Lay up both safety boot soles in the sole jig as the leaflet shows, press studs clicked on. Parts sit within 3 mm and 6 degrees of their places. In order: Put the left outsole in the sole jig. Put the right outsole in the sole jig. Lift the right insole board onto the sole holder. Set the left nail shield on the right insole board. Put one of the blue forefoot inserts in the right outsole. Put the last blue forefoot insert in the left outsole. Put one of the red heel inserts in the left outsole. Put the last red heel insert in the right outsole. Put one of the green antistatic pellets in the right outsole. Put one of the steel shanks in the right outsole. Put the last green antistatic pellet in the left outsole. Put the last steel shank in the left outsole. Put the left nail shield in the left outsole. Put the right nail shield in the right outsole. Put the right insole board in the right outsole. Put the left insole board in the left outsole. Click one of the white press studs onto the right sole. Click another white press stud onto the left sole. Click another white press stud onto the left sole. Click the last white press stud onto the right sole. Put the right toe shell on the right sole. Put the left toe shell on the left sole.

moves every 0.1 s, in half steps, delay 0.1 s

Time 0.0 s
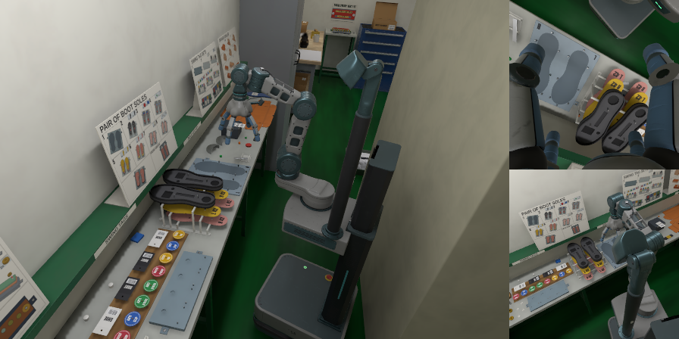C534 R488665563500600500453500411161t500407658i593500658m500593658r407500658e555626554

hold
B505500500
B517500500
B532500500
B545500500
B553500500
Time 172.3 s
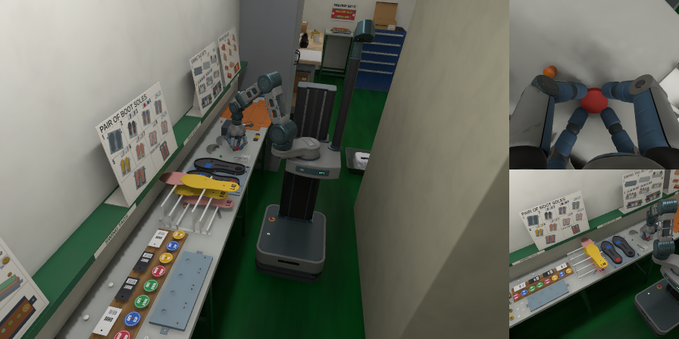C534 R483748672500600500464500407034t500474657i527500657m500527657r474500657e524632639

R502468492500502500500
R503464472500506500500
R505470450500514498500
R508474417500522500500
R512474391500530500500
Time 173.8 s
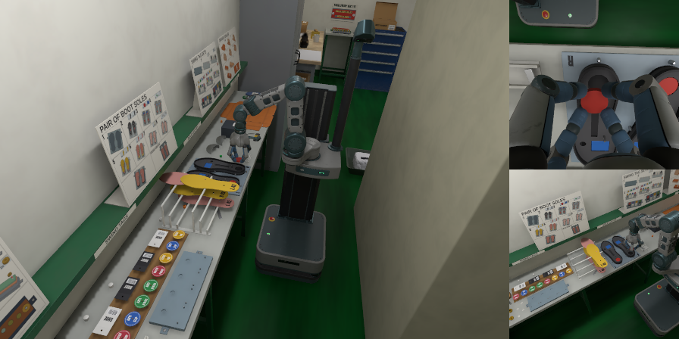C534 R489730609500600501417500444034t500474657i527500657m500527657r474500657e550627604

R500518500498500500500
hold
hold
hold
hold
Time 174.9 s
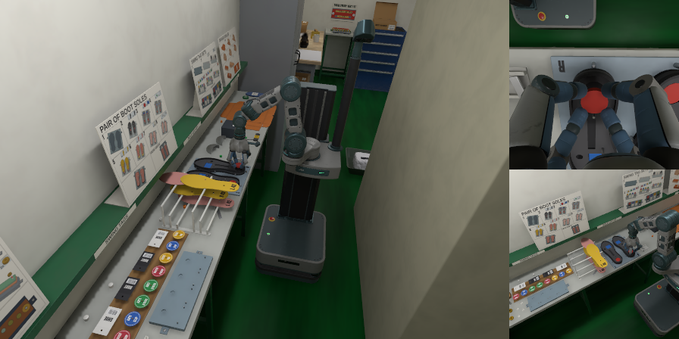C534 R489737609500600500417500444034t500474657i527500657m500527657r474500657e545627605

R500500500
hold
hold
R500504500
R500510500
R500514502500502500500
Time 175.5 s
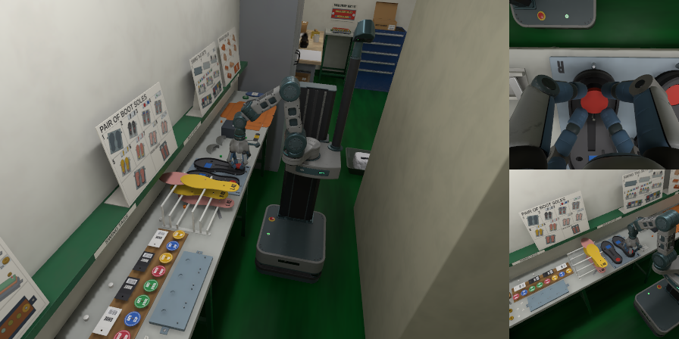C534 R489738609500600500417500444034t500474657i527500657m500527657r474500657e545628605

R500512502
R500508502
hold
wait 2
R502500498
R502500498500498500500
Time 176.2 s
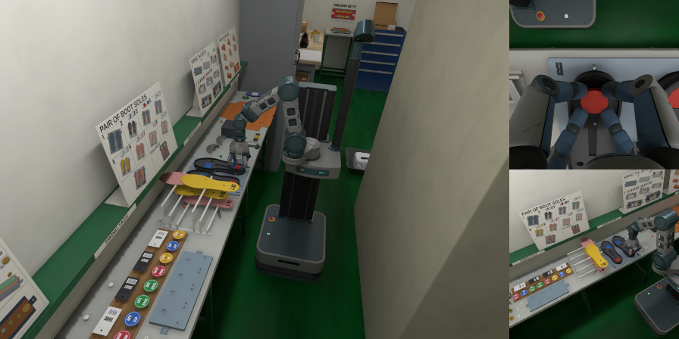C534 R489740609500600500417500445034t500474657i527500657m500527657r474500657e543628605

hold
hold
Rt500502500i497499499m500496499r503499499
Rt500501500i499500500m500499500r501500500
Rt500499500i501500500m500501500r499500500
Rt500498500i502500500m500501500r498500500
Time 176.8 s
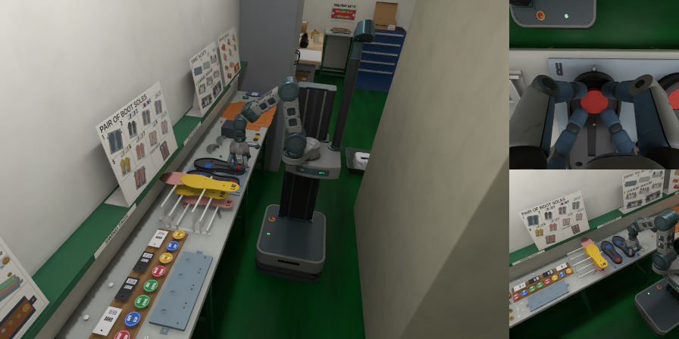C534 R489740609500600500417500444035t500474657i527500657m500527657r473500657e543628605

hold
hold
hold
hold
R500486500
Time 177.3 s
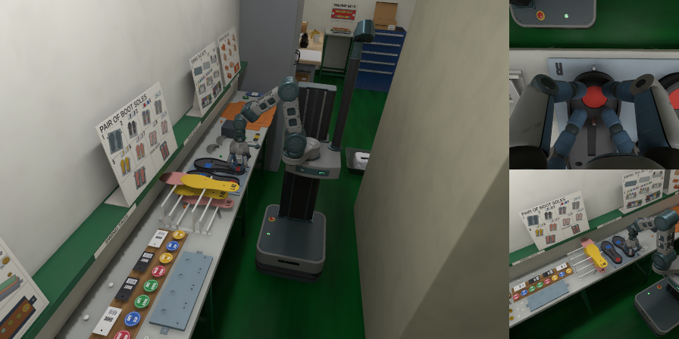C534 R489740609500600500417500444036t500473657i527500656m500528657r472500657e543628605

R500472500t500498500
R500468500m500501500
R500474500t500499500r499500500
R500484500i501500500m500502500
Rt500499501i502500501
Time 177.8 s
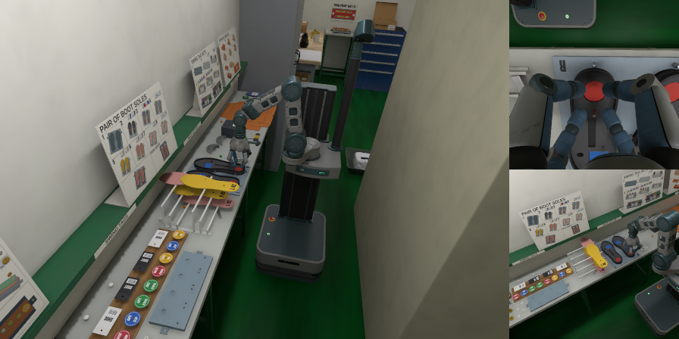C534 R489734609500600500417500444039t500471657i528500657m500529657r471500657e548627604

Rr499500501
hold
Rr499500500
R499498510500502500500t500488500i512500500m500512500r488500500
R496496530502506500500t500476500i524500500m500524500r476500500
R491492559502512498500t500467500i533500500m500533500r466500500
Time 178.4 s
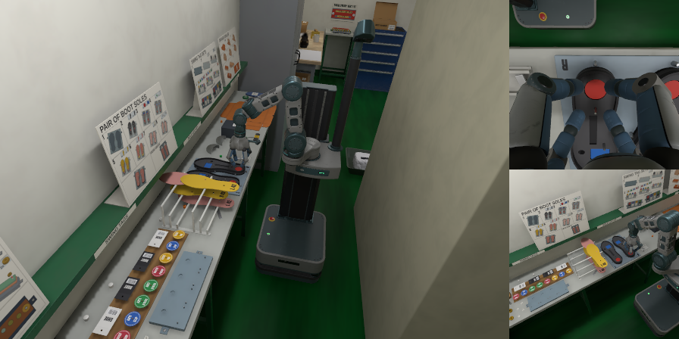C534 R489733612500600501416500446063t500459658i540500658m500540658r460500658e547627605

R490488585502516496500t500464500i538500500m500537500r462500500
R495486598504518496500t500465499i539500499m500539499r461500499
R499486598504520496500t500471499i529500499m500529500r470500499
R505486596504520496500i519500499m500519499r481500499
R511486598504520496500
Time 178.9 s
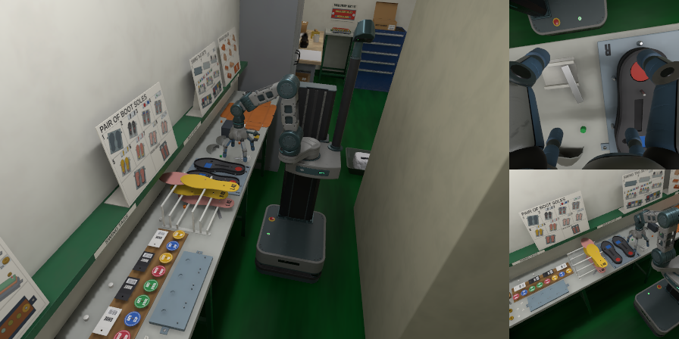C534 R488730635504600502409504460161t500408658i590500658m500589658r410500658e543627612

R517484599502520496500
R523484599502522496500
R527484597502522496500
R531486591502522494500
R536484586502522494500
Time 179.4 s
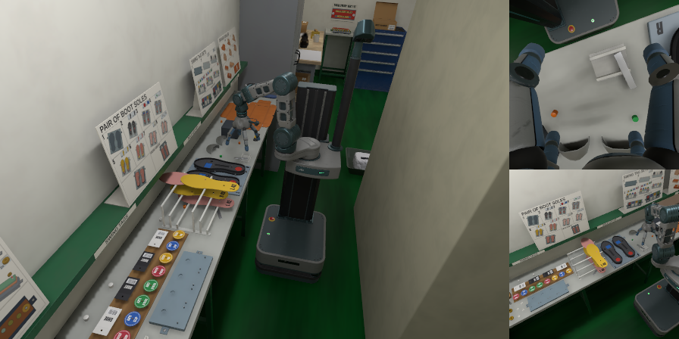C534 R494726660508600502403508478161t500407657i593500658m500593657r407500658e540627621

R543484588500522496500
R549482588500522496500
R552484581500522496500
R556484575500522496500
R562482573498524496500
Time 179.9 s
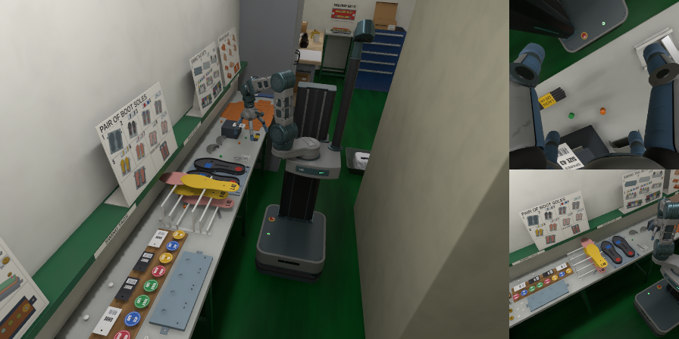C534 R507722682511599499401511497161t500407657i593500658m500593657r407500658e539627630

R566482573498524496500
R567482565498524496500
R559486549498520496500
R542488534498514498500
R523494519498508498500
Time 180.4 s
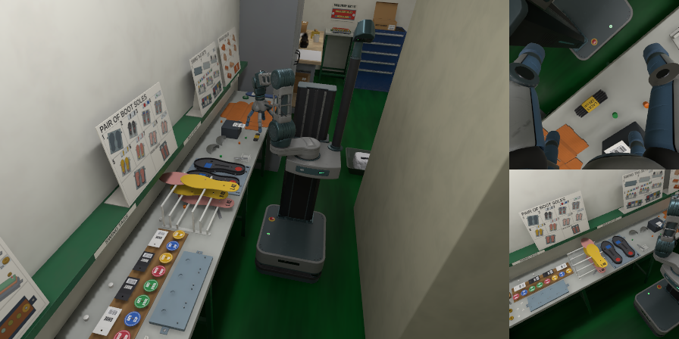C534 R523718696513599494402514515161t500407657i593500658m500593657r407500658e539627638

R508498508
R502500502
hold
hold
R512484507502506504500
R527470515504514508500
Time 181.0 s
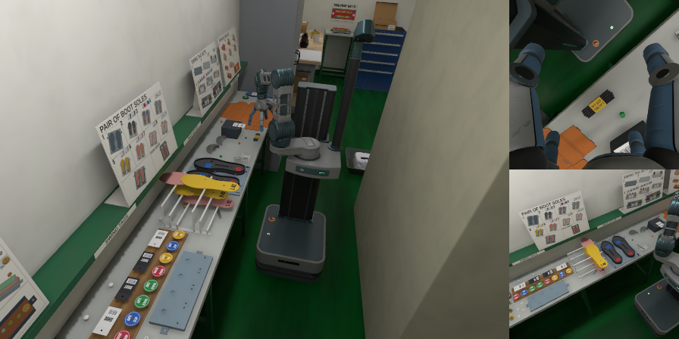C534 R524717697513599494403514517161t500407657i593500658m500593657r407500658e539627639

R533466518505516510500
R527476515504514508500
R510506507502512502500
R498536500500508498500
R494552500500504498500
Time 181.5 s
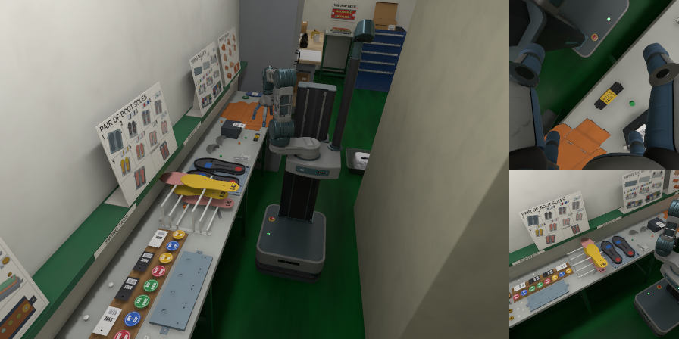C534 R530714701508600496405508530161t500407657i593500658m500593657r407500658e541626638

R496556502
R498556502
R496558500
R488556499
R480552499
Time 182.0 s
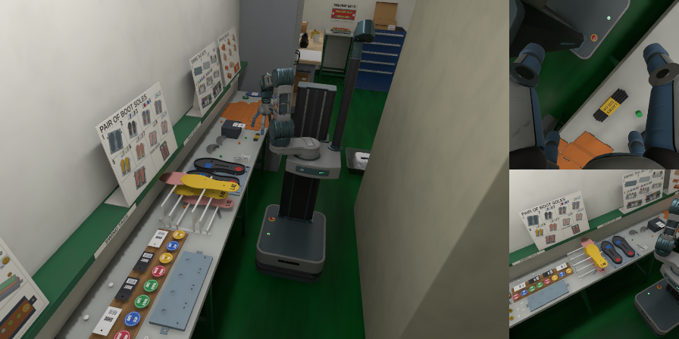C534 R528728701508600496405509531161t500407657i593500658m500593657r407500658e539628645

R472548499
R464544502
R464536502
R468532500500502500500
R480526499
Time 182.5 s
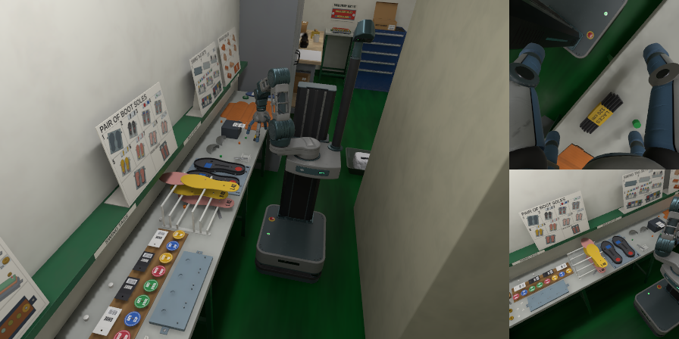C534 R520740701508600495405509531161t500407657i593500658m500593657r407500658e534631652

R492520498
R498512500
R500508500
hold
hold
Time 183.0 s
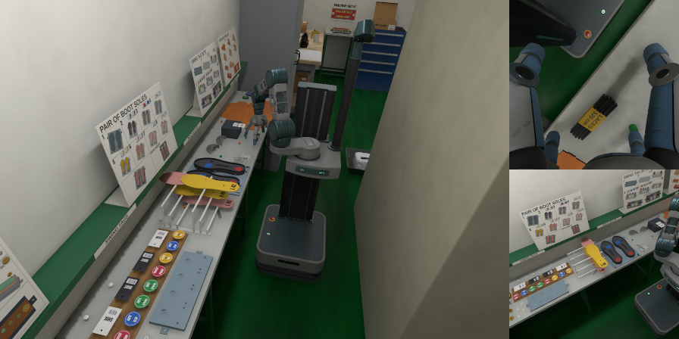C534 R518744701508600496406509531161t500407657i593500658m500593657r407500658e533632654

R500502500
hold
hold
hold
hold
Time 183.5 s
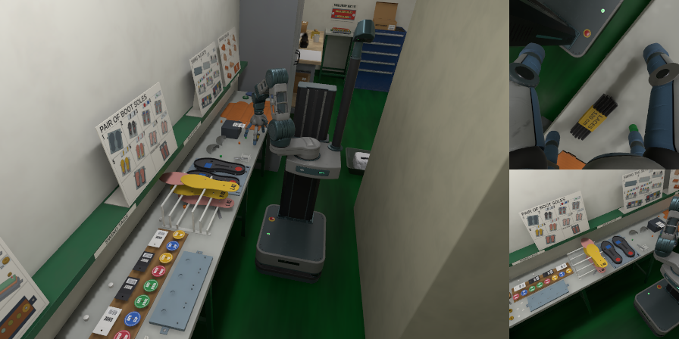C534 R518744701507600496405508532161t500407657i593500658m500593657r407500658e533632654

R500504494
R499504488502502498500m500500501
R501502478
R500502468502504496500
R504502464m500497501
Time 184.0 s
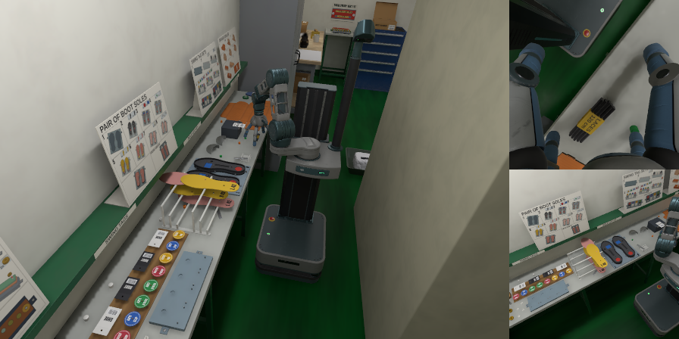C534 R518744698508600497406508533161t500407657i593500658m500596657r407500658e534631650

R508502462500502496500
R510502463500502496500m500495502
R512502463498504496500
R512502463m500495502
R512502465496504496500
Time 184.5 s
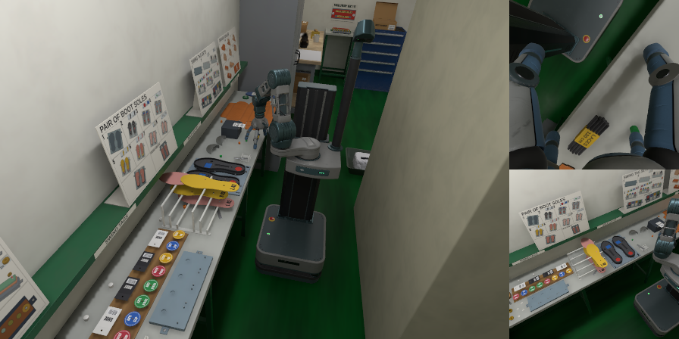C534 R520744689508600498407509536161t500407657i593500658m500595657r407500658e536629643

R512502465m500494502
R512502469
R509502476498502496500m500494502
R505502484
R504502492m500495502
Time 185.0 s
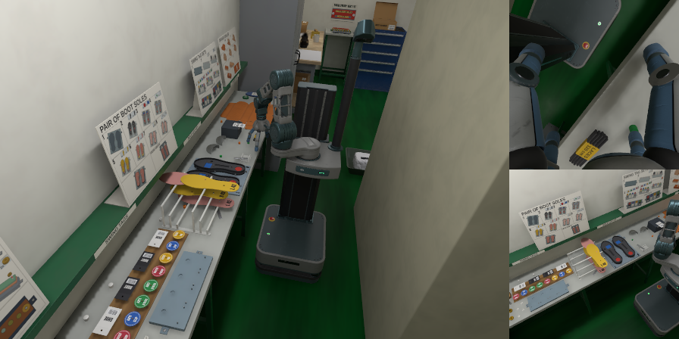C534 R522744682509600497408509538161t500407657i593500658m500593657r407500658e538628638

hold
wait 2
R504504494
R505504490
hold
hold
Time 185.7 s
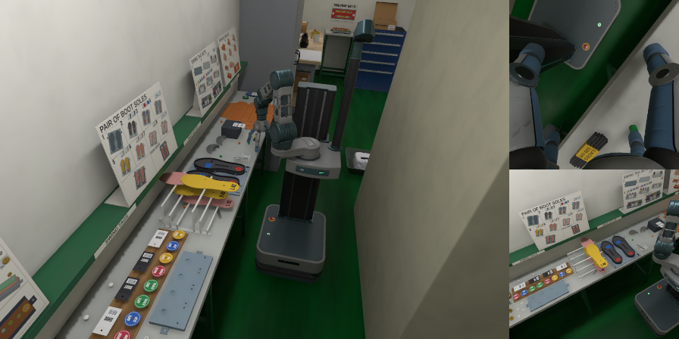C534 R523744681509600497408509538161t500407657i593500658m500593657r407500658e538628637

R502502498
hold
hold
R502494500500500498500t500512500i488500500m500487500r512500500
R500482502502500500500m500488500
R496462502t500511499i489500499m500490499r510500499
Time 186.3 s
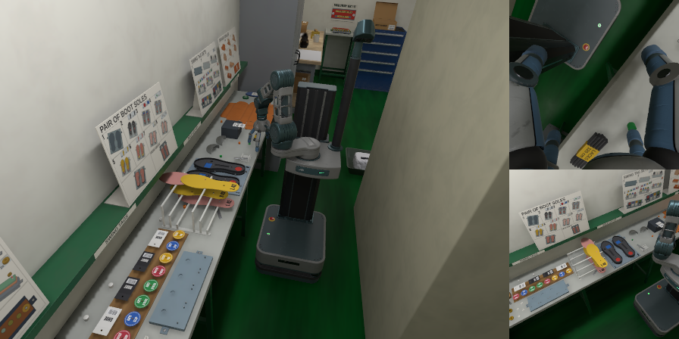C534 R523742681509600497408509538148t500416658i585500658m500583658r415500658e539628635

R494442502502502498500t500511499i490500499m500490499r510500499
R496432504502502498500t500512500i489500500m500489500r511500500
R498428506t500513500i488500500m500489500r512500500
R502426508498502500500t500513500i488500500m500488500r512500500
R504426506t500512500i488500500m500489500r511500500
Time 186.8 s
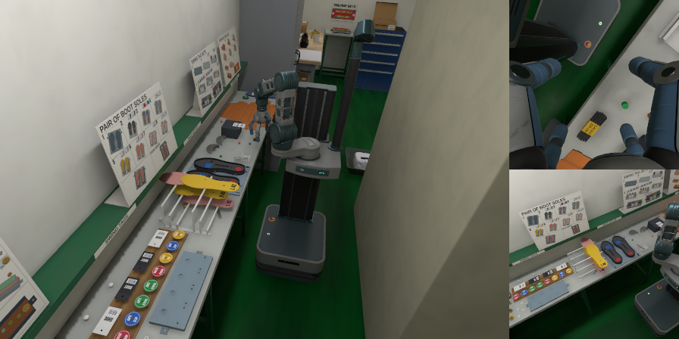C534 R522725682509600499409509540115t500435657i569500658m500568658r431500658e544626626

R508428504496500500500t500512500i488500500m500489500r511500500
R510432499496498500500t500512500i488500500m500488500r512500500
R508450496t500512500i488500500m500488500r512500500
R502474492498500500500t500512500i488500500m500488500r512500500
R480516501500500502500t500512500i488500500m500488500r512500500
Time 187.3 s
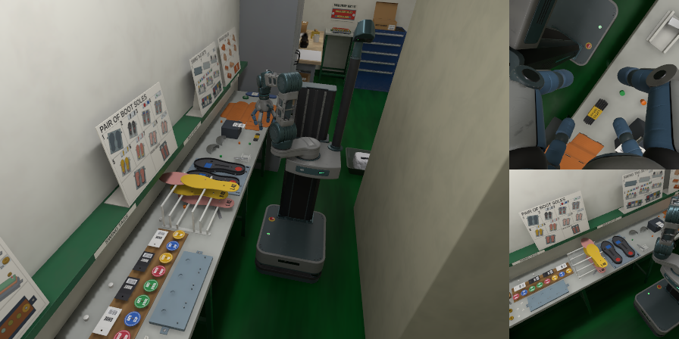C534 R524711682508600497408509539079t500454657i551500658m500551658r448500658e546626621

R457554512502498504500t500512500i488500500m500488500r512500500
R437582521502496506500t500512500i488500500m500487500r513500500
R429592526502496508500t500512500i487500500m500487500r513500500
R429592526505498510500t500510500i487500500m500487500r513500500
R437584521505498510500t500505500i488500500m500488500r513500500
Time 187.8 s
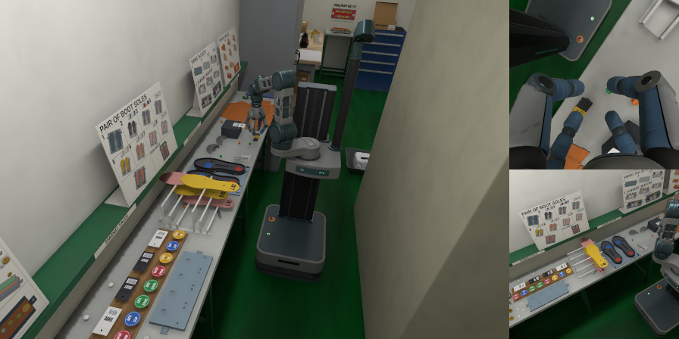C534 R509730687504600499407504537041t500472657i533500658m500532658r467500658e538627635

R453562514504498508500t500503500i494500500m500494500r506500500
R470538510t500501500i498500499m500498499r502500499
R486518507502500504500t500506498i493500497m500493497r507500497
R496506502t500501500i499500500m500499500r501500500
Rt500503499i493500498m500493498r507500498
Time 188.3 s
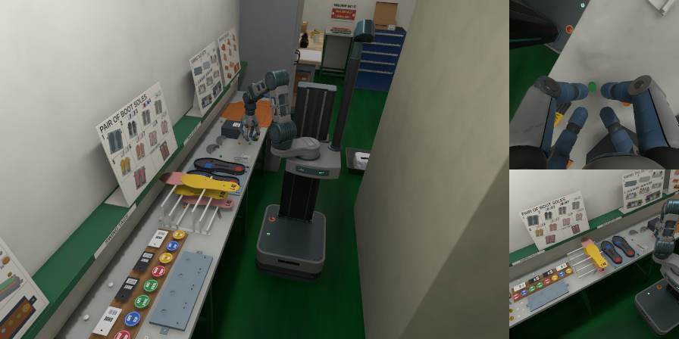C534 R502739690501600500407501537027t500478656i523500656m500523656r476500656e533630642

Rt500498501i501500501m500501501r499500501
hold
R502510498t500498501m500503501
R508528496
R510538495
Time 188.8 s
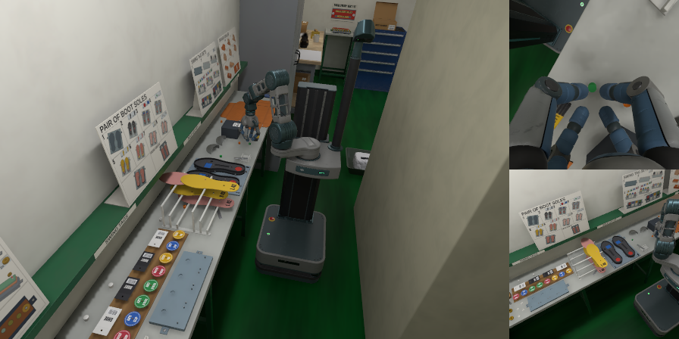C534 R503742689500600500407500537029t500476658i524500657m500524657r476500657e532630643

R508538498
R504528498
hold
R500502500
hold
Rt500499500
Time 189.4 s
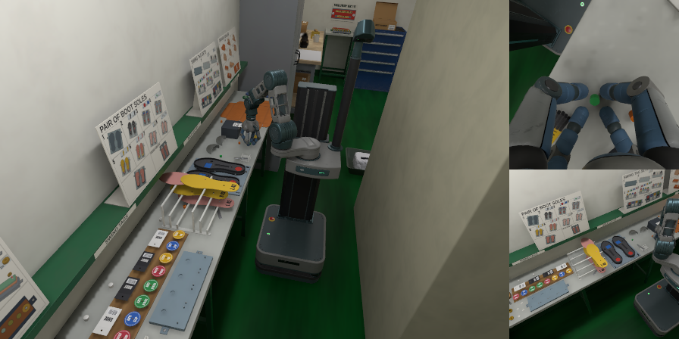C534 R504747689500600500407500537030t500476657i524500657m500524657r476500657e531631645

Rt500505500i496500500m500496500r504500500
hold
Ri496500500m500496500r505500500
Rt500505500i496500500m500496500r505500500
Rt500505500i496500500m500496500r505500500
Rt500505500i496500500m500496500r505500500
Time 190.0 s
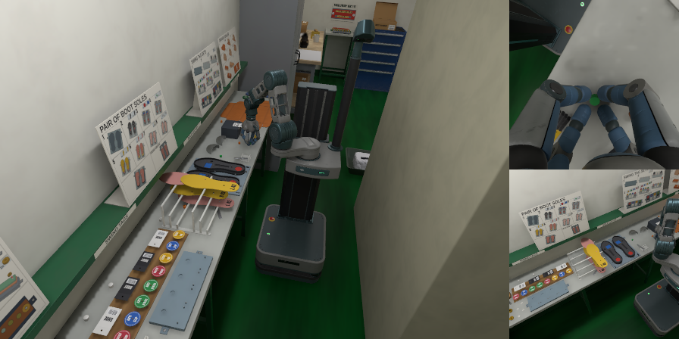C534 R504747689500600500407500537016t500484657i518500657m500519657r482500657e531631645

Rt500505500i496500500m500496500r505500500
Rt500505500i496500500m500496500r505500500
Rt500499500i498500500m500501500r505500500
Rt500502499i497500499m500497499r503500499
Rt500504497i494500496m500493496r506500496
hold
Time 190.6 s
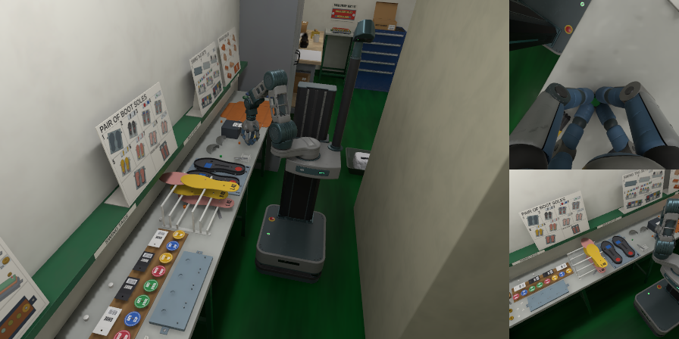C534 R504747689500600501407500537011t500487658i516500658m500517658r487500658e531631645

Ri494500497r505500497
Rm500494498
hold
hold
R500486498
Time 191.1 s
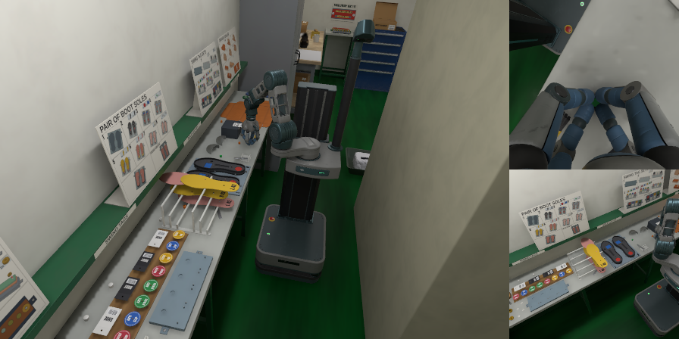C534 R503747689500600501407500537010t500487657i516500657m500516657r487500657e531631645

R496472494500498500500
R485468483500492500500
R472472467500486500500
R453478444500476500500
R436480425500466500500
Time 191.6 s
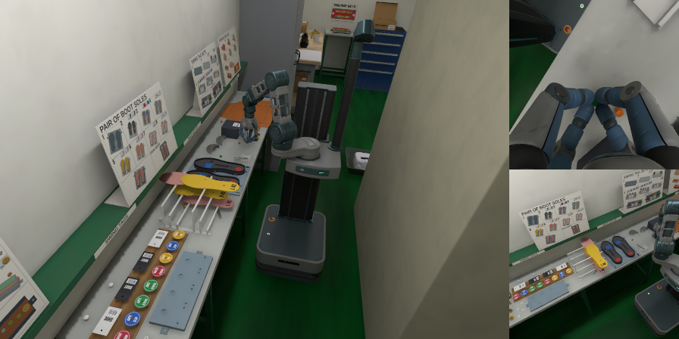C534 R498741682500600501404500527010t500487657i516500657m500516658r487500657e533630638

R427482412500462500500
R423480406500460500500
R423480404500460500500
R423480404498458500500
R421480406498458500500
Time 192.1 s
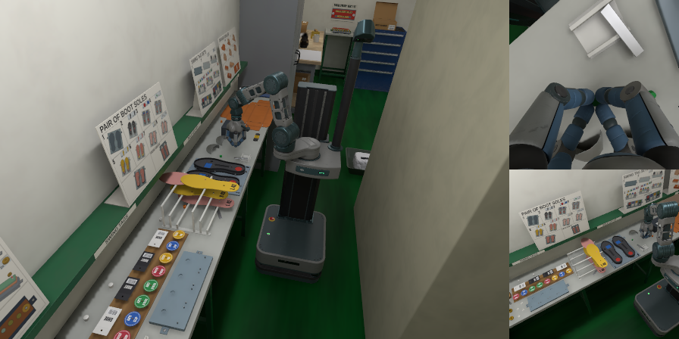C534 R478735658500600501400500492010t500487657i515500657m500516658r487500657e529630627

R421480406498460500500
R423480404500460500500
R423480406500460500500t500503499m501493496
R427482412498462500500
R436486423498466502500
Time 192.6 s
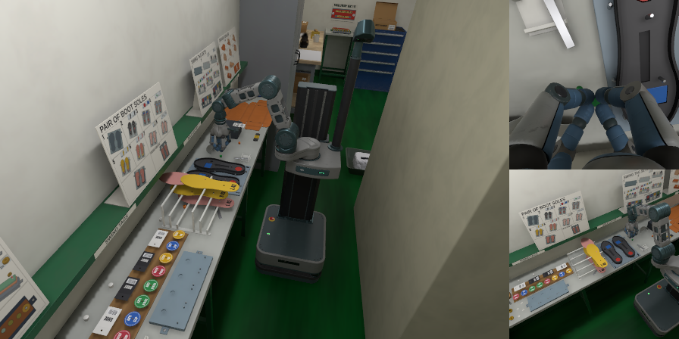C534 R458730634501600501410501457010t500487657i516500657m500516657r487500657e521633620

R451494442500474502500
R468504462500482502500
R485516481
R496522494m501494497
R500516498
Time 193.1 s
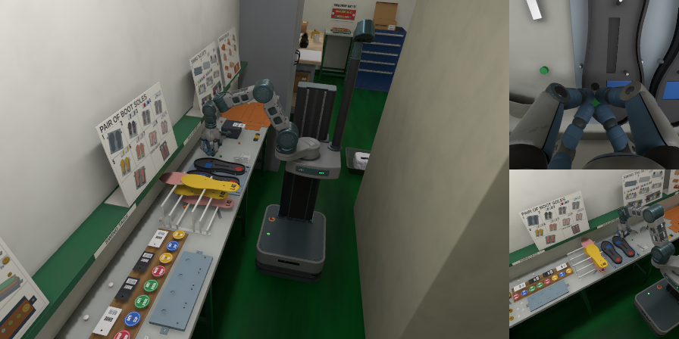C534 R450732625500600501416501445010t500487657i515500657m500516657r487500657e515636617

R500506500
hold
hold
hold
R500516502
R500532502
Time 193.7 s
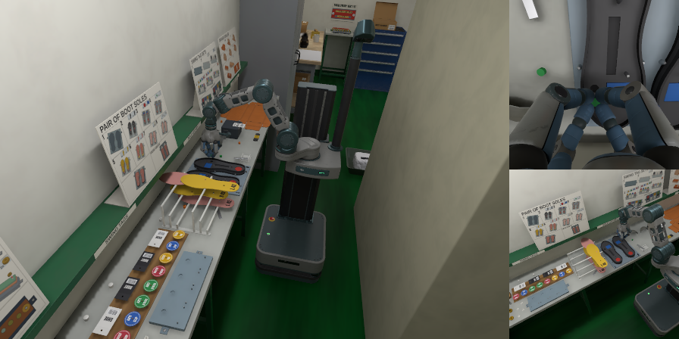C534 R450734625500600501416500445010t500487657i515500657m500516657r487500657e515637617

R500536502
R500530500
R502516500
hold
R500500500
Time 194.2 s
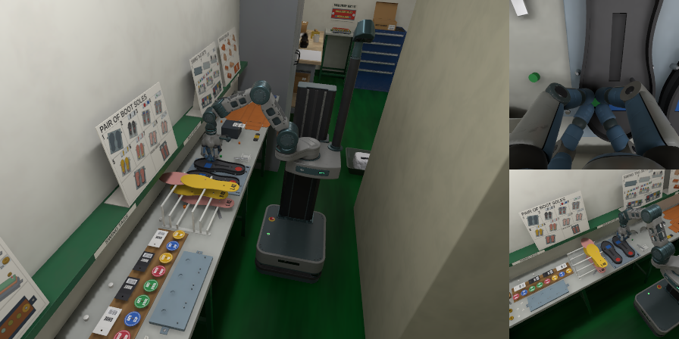C534 R451740625500600501416500445010t500487657i515500657m500516657r487500657e512638617

hold
hold
Rt500502500i497500499m501497499r502500499
Rt500499500i501500500m500499500r501500500
Rt500498500i502500500m500502500r498500500
Rt500496500i503500500m500503500r496500500
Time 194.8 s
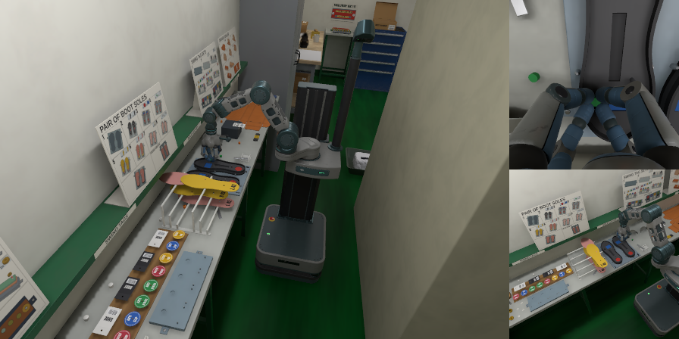C534 R450740625500600501416500445012t500486657i517500658m500517658r486500657e512638617

Rt500497500
hold
Ri499500500m500499500
hold
Rt500498501r497500501
Rt500497501
hold
Rr497500501
Rr497500501
R500498502t500491501i505500500m500505500r491500502
R502486502t500486500i509500500m500508500r486500501
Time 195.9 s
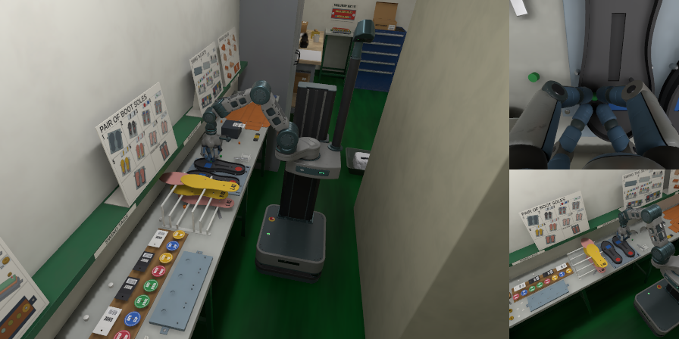C534 R450740625500600501416500445015t500484657i518500657m500518657r483500657e512638617

R508472504500498500500t500485500i508500500m500508500r485500501
R523472511500496500500
R541478516500494500500t500500501r499500500
R567492525500492500500t500504501r504500500
R592502533498488498500t500505500
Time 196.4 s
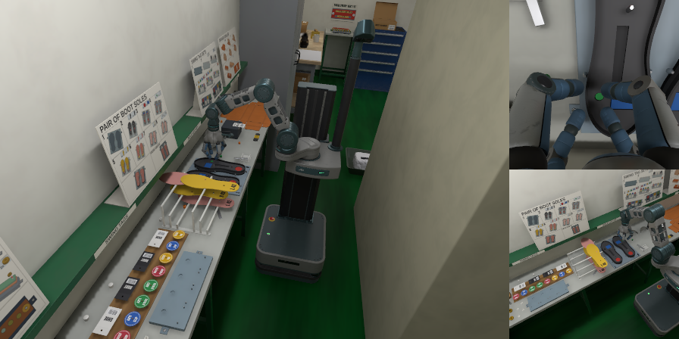C534 R456735628499600501418500443038t500470658i526500657m500526657r470500658e521633617

R606508541498486498500
R610508544500486498500
R606508541500486498500
R594506535500488498500
R567506527500492498500
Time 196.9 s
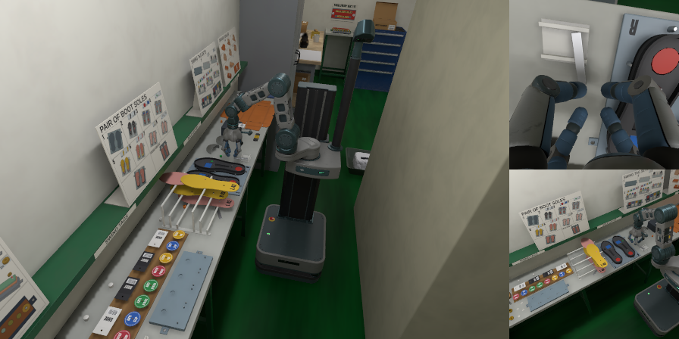C534 R484737638500600499426499433034t500473657i526500657m500526657r473500658e539627617

R541504516502494498500
R518502507
hold
hold
hold
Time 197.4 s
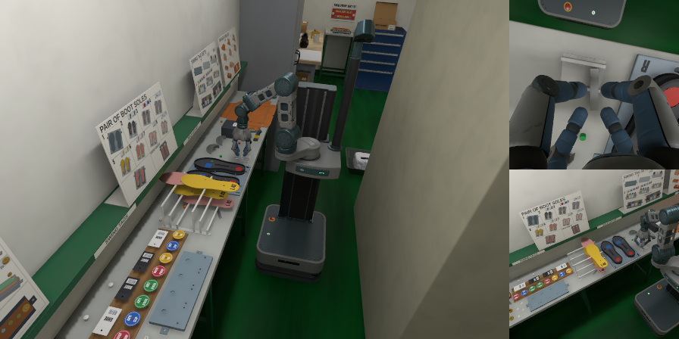C534 R491737641500600500428500430034t500473657i526500657m500526657r473500658e542627617

hold
R500516500
R500534500
R500538500
R500530500
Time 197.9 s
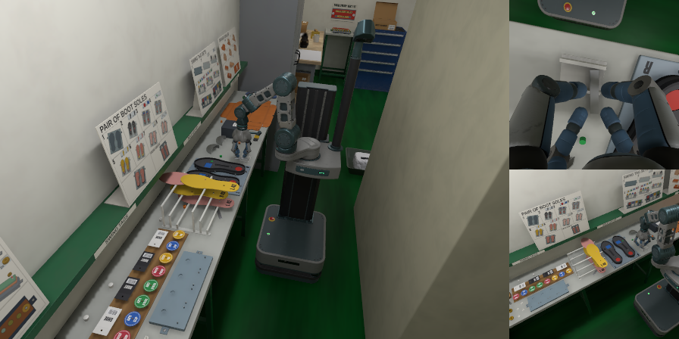C534 R491742641501600500428500430034t500473657i526500657m500526657r473500658e538627619

R502516498
hold
R500500500
hold
hold
hold
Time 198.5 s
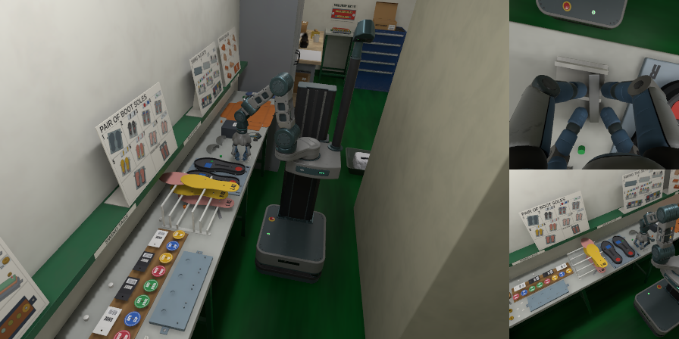C534 R491745641500600500428500430034t500473657i526500657m500526657r473500658e536628619

Rt500506500i494500500m500494500r506500500
Rt500512500i488500500m500488500r513500500
Rt500512500i488500500m500488500
Rt500503499i495500498m500495498r505500498
Rt500506497i490500495m500490495r510500495
Ri491500496m500491496r510500496
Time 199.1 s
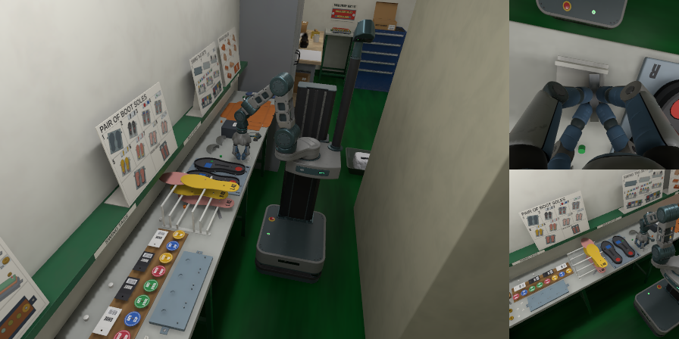C534 R491744641500600500428500430014t500484657i516500657m500516657r484500657e537628619

Rt500505499i493500498m500493498r508500498
Rt500505498i492500497m500492497r508500497
Rr508500496
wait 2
R498484498
R494466494
